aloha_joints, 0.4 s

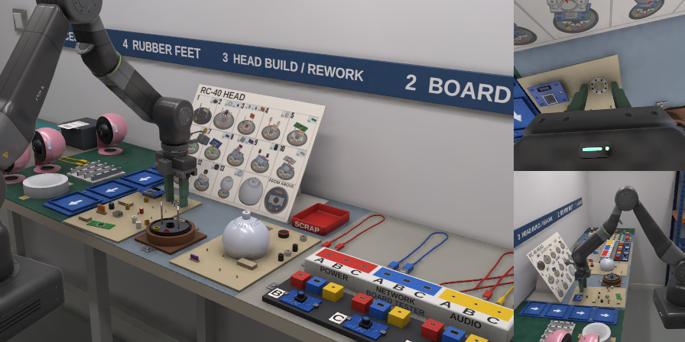R joints 7 48 84 0 48 10, 566 -129 20, -1 0 -100, -29 -96 0, 44. Torso joints 435. Base. Camera -630 -959 596, 84 43 -33, 45 -89 1
[0.123, 0.829, 1.474, -0.001, 0.844, 0.169, 0.40, 0.435, 0.000, 0.000, 0.000]

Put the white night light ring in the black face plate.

[0.123, 0.835, 1.471, -0.004, 0.835, 0.110, 0.40, 0.435, 0.000, 0.000, 0.000]
